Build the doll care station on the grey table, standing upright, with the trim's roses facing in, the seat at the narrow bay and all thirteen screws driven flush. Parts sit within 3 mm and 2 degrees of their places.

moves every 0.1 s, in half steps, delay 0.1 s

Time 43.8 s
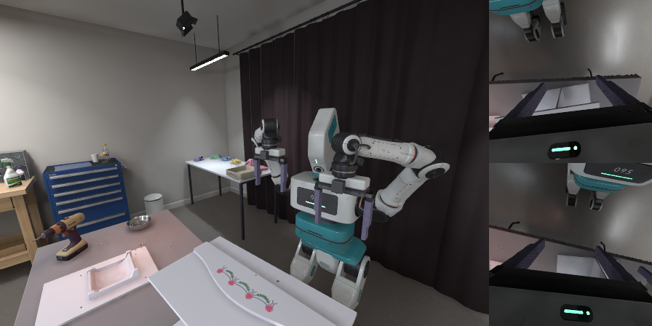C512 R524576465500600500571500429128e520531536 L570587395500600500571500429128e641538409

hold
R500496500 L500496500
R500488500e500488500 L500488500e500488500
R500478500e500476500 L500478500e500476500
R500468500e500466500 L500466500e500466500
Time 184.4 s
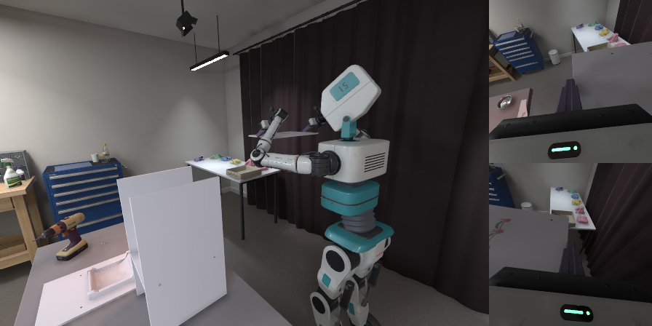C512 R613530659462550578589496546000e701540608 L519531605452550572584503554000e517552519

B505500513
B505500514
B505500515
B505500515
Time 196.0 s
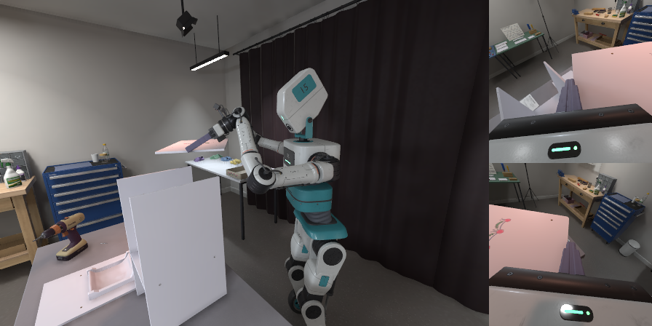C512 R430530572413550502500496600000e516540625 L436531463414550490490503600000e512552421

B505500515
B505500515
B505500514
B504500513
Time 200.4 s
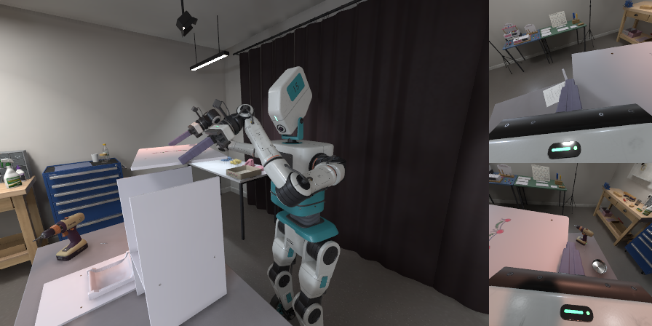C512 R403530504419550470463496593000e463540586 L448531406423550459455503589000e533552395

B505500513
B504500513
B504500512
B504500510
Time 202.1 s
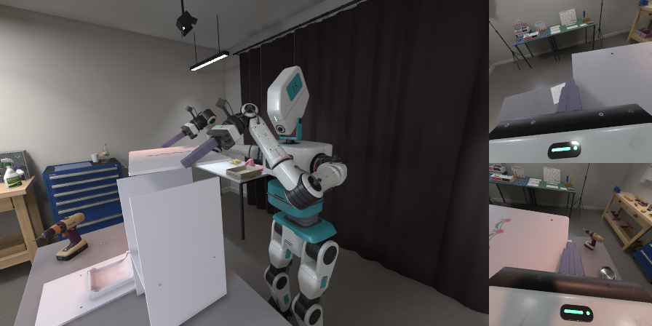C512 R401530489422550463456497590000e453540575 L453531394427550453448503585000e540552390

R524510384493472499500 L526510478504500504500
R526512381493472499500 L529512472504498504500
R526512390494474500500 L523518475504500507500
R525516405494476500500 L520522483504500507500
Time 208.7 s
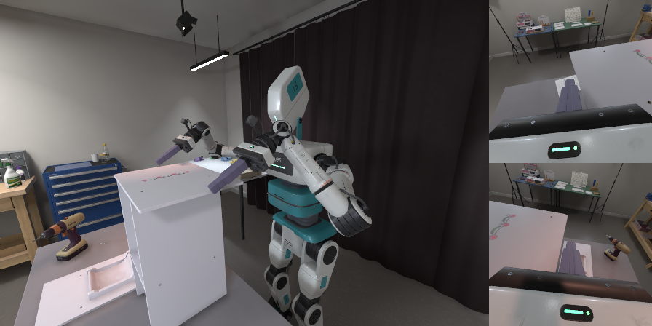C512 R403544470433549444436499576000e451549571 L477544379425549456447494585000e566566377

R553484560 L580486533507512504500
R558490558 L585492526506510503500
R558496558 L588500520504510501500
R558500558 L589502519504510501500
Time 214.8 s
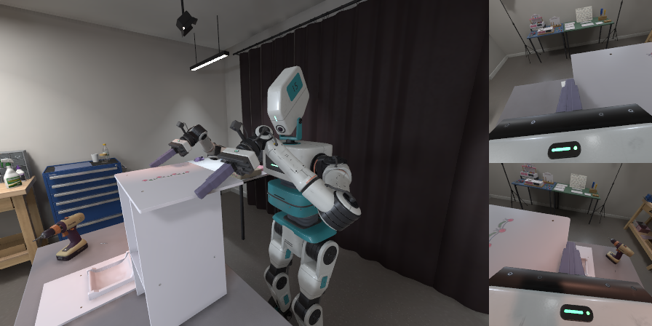C512 R398547461432548445437499577000e450550564 L467547376432548445437500578000e560562379

hold
hold
R510500493 L496500513
R511500494 L497500514
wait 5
R509500494 L497498511
L500498508
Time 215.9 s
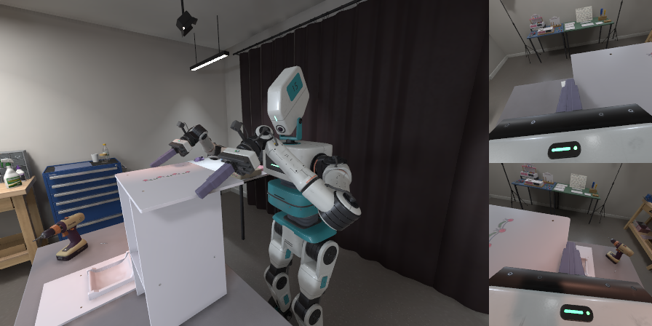C512 R398547461432548445437499577000e450550565 L467547376432548445437500578000e560562379

R506500497 L500498506
R504500499 L500498503
R500500503 L503498500
R500498508 L509498497500502500500
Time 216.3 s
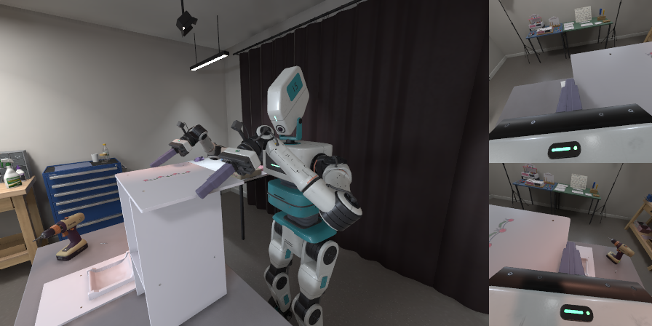C512 R398547461432548444436500577000e451550566 L467547376431548446438500578000e561562378

R505492525 L521492496493504496500
R515486541 L535486499489508491500
R532482553 L552478513487510490500
R546480558 L563474527487508490500
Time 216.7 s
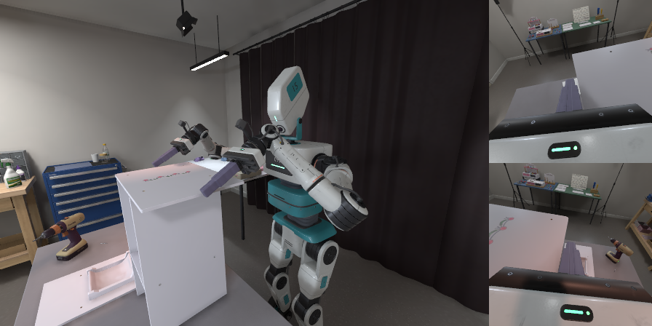C512 R400545468433548443436500576000e452550573 L473545376431548446442507581000e566560376

R553480560 L569478527489508491500e545468486
R555484558 L573486520490508490500e565458484
R558490556 L578494513492506491500e576466486
R559494557 L579500509494504494500e574482492
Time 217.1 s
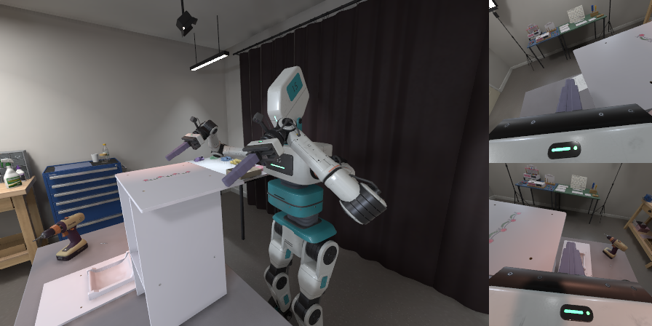C512 R411541479433547443435500576000e455549582 L486541381430547446447517583000e575554374

R558500558 L578502508494504494500e574494495
R558500558 L575502505494504494500
R559500557 L564500505494504494500
R556500554 L549500505497502494500
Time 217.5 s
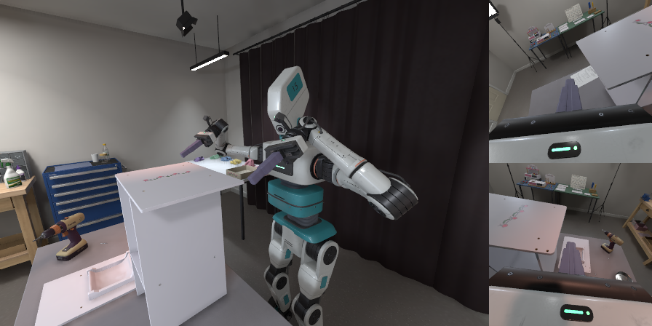C512 R423541492433547443435500576000e460549594 L504541383430547446451523584000e592552373

R548502546 L527500502
R536502537 L508500500499500499500
R520502520
hold
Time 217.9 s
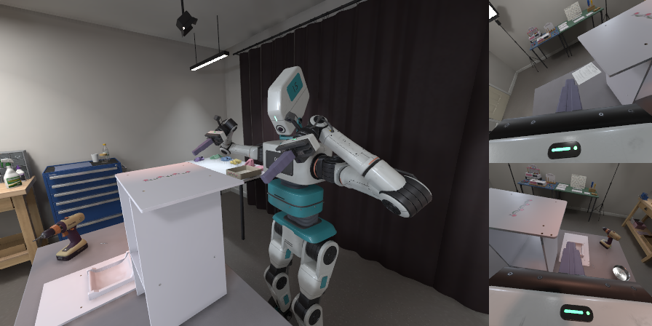C512 R434541502433547443436500576000e467548603 L511541383431548446452526584000e599551374

hold
hold
hold
E498501
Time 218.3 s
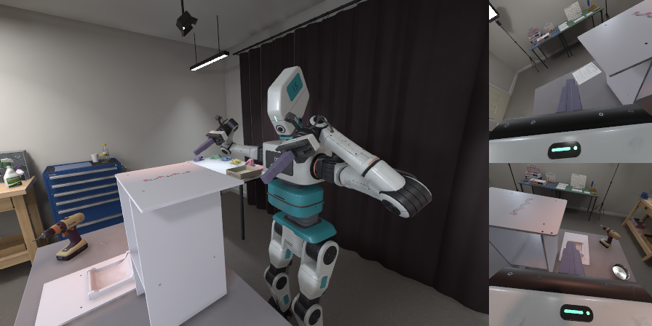C512 R435541503433548443435500576000e468548604 L510541383431548446452526584000e598551374

E482503
E454506
E419510
E390514
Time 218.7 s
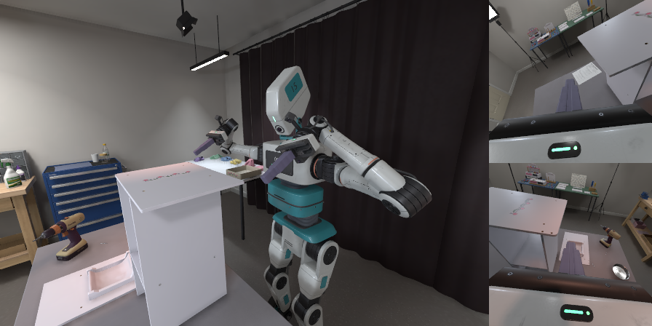C512 R435541503433548443435500576000e468548604 L510541383431548446452526584000e598551374

E373516
E372517
E386515
E415511
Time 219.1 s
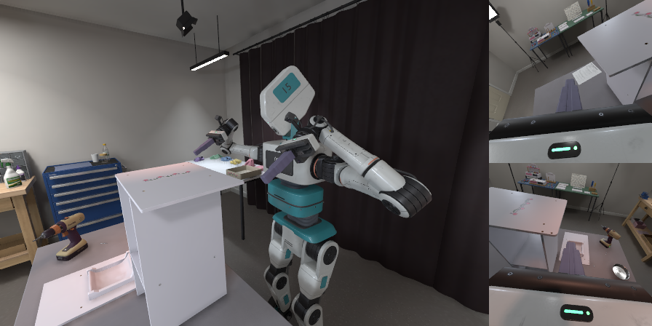C512 R435541503433548443435500576000e468548604 L510541383431548446452526584000e598551374

E450506
hold
hold
hold
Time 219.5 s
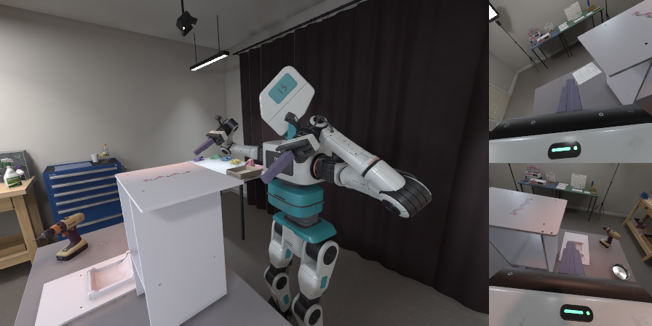C512 R435541503433548443435500576000e468548604 L510541383431548446452526584000e598551374

hold
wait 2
R494506504491514491524
R485516509480530482500
R479524512474542476500
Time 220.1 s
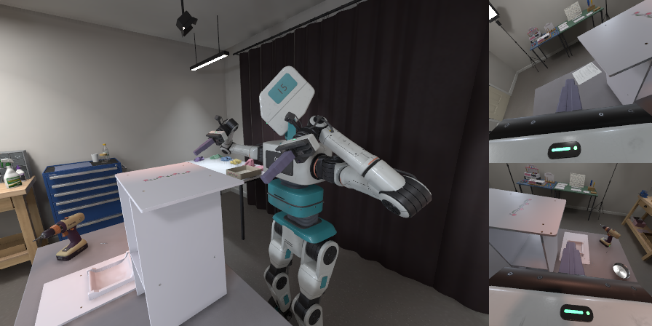C512 R434541503432548445439504579000e467548603 L510541383431548446452526584000e598551374

R475532514470548472500
R471536514467550471500
R469542515465552469500
R467548513465552469500
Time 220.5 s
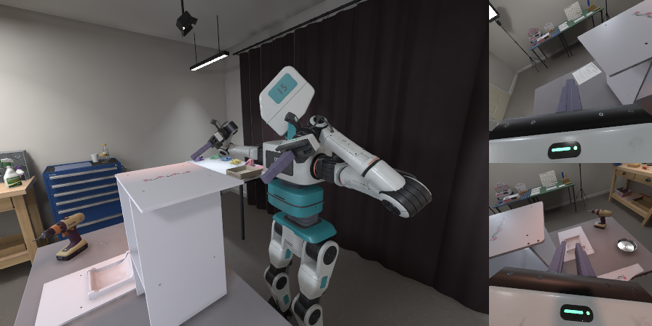C512 R428549507425553460477536590024e462550597 L511541383431548446452526584000e598551374

R467552511467552469500e484508477
R465558511467552469500
R465564509467552471500
R462574507467550471500
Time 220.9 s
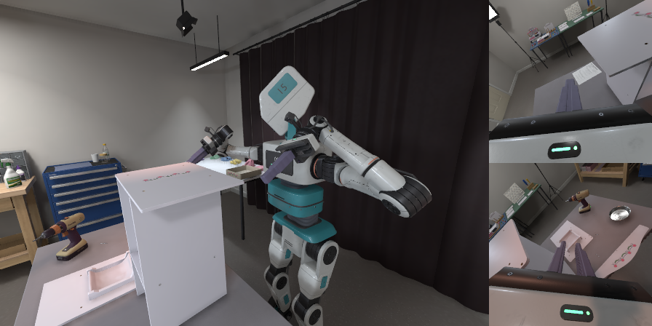C512 R422559509425561473517557581024e460552593 L510541383431548446452526584000e598551374

R458578506467550469500
R458586504467552469500
R456594502467552471500
R456602500465550471500
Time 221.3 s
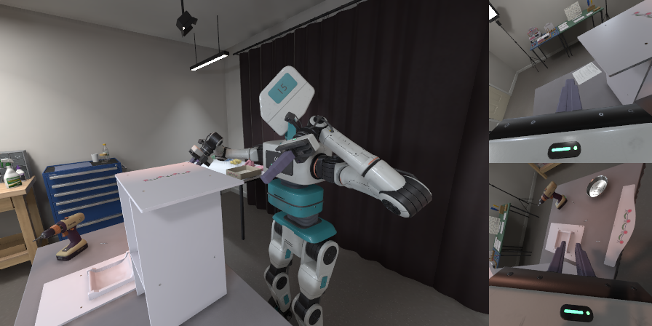C512 R413577510433573485558564550024e458558589 L510541383431548446452526584000e598551374

R456608500465550471500
R456616500467550471500
R456624498467550471500
R457628496465550471500
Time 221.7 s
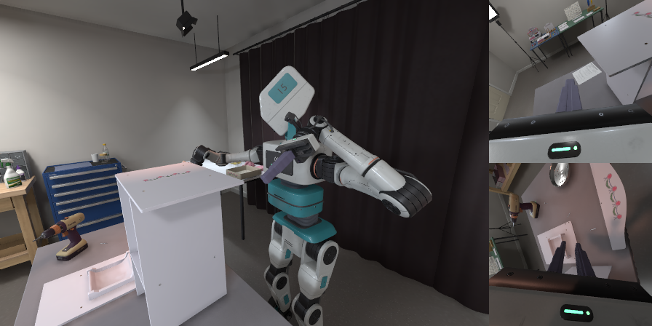C512 R402604510448585488585552501024e458570586 L510541383431548446452526584000e599551374

R462630497467550471500
R468630499468548473500e509542487
R472630496468546473500e511542487
R478622500470546474500
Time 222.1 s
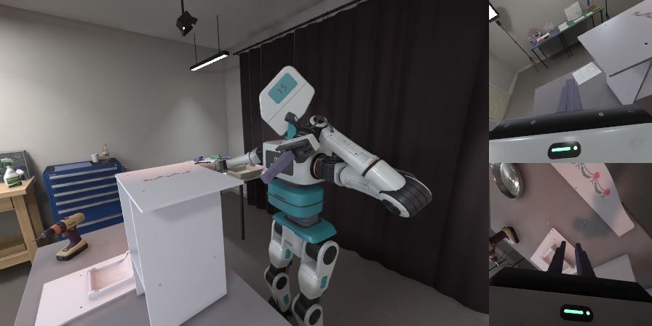C512 R394630509462591485588531463024e459578583 L510541383431548446452526584000e599551374

R486610501472542476500
R490584501476532482500
R494558501483524487500
R498528500492512495500
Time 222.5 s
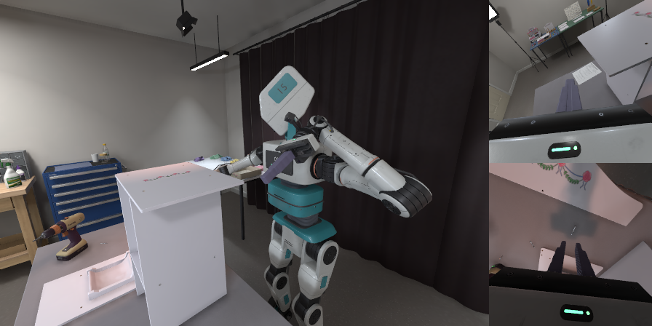C512 R391654510473593476575505434024e462587579 L510541383431548446452526584000e599551374

R500510498
hold
R500498500500500500500
hold
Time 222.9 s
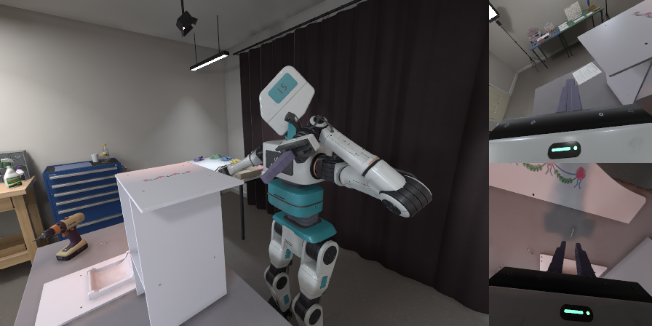C512 R391658510474593474571500429024e463589579 L510541383431548446452526584000e599551374

hold
hold
R500522498500508500500
R500546496500516500500
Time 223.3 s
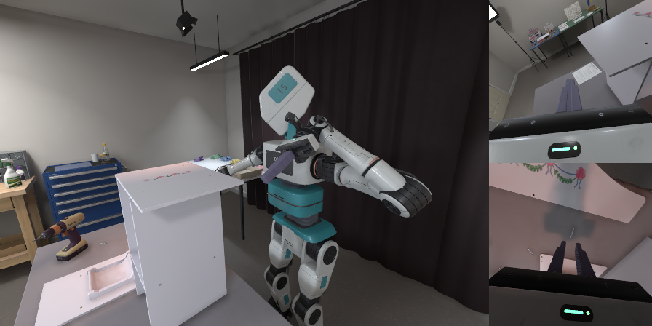C512 R390658510474593474570500429024e463589579 L510541383431548446452526584000e599551374

R502556496500516500500
R502550498500514502500
R500540500
R500532498
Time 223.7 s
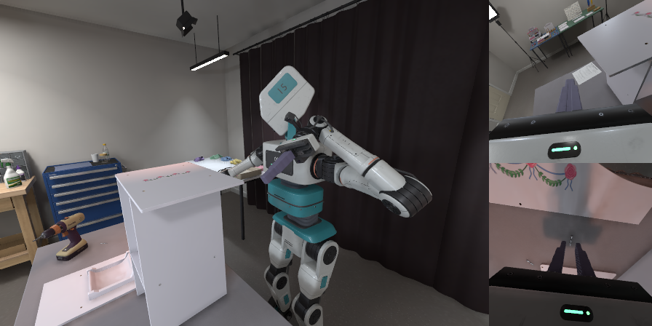C512 R391670509471593477562500421024e464594575 L510541383431548446452526584000e599551374

R498524500
R500516500
R500508500
R500506500500502500500
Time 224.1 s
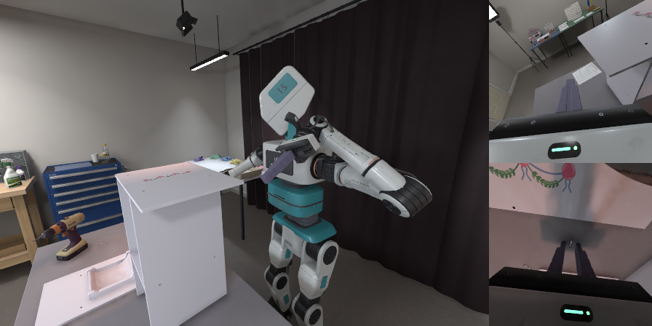C512 R391673509470593477562500421024e465595574 L511541383431547446452526584000e599551374

hold
R500506500500500500476
hold
hold
hold
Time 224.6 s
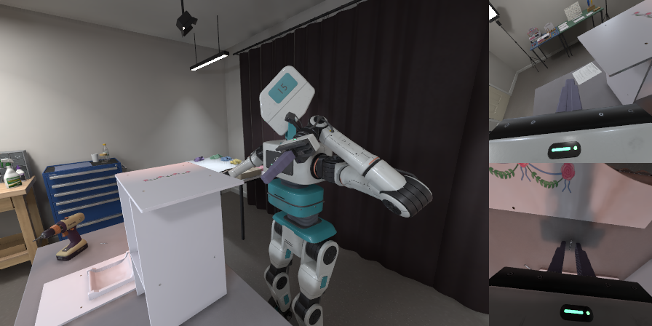C512 R391673509470593477561500421024e465595574 L511541383431548446452526584000e599551374

hold
hold
hold
hold
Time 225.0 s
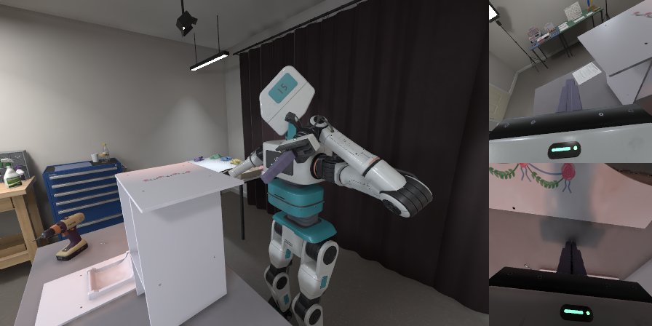C512 R390673509470593477561500421003e465595574 L511541383431548446452526584000e599551374

R502482500 L491512491504504498500
R508458499 L484526481507508493500
R534446503504498502500e502478542 L482540471511510491500
R569448506506494505500e509478559 L479548466513510491500
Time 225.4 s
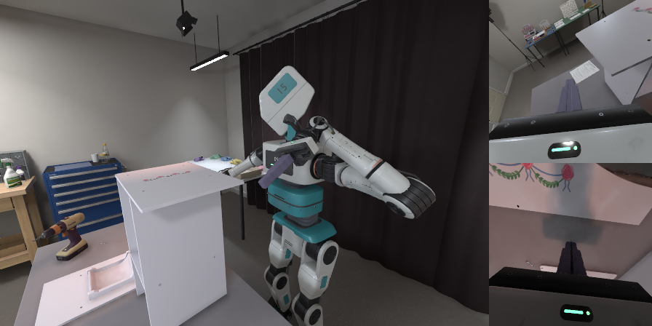C512 R392667509470593478561501421002e465594576 L508545380430552450456524586000e601552374

R593454510509492507500e518480567 L479548466513512491500
R601458512511492507500 L479546468511512491500
R595462510509494507500 L482540471509510491500
R581468509508494505500 L484534477509508493500
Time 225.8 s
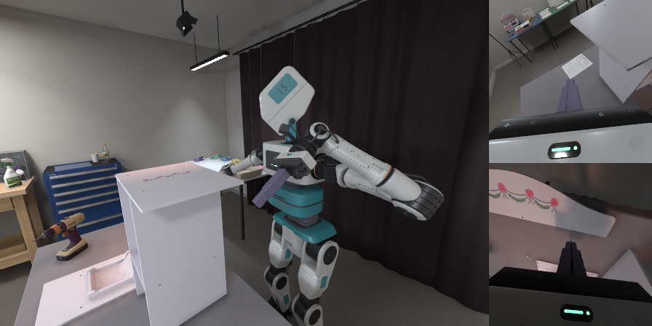C512 R412657511464592482565510425002e468589589 L504555373431561461465519592000e608555376

R563476507506496503500 L489528483507506493500
R547482504504496504500 L491520487504504496500
R526490502 L493510493502502498500
R508498501502500500500
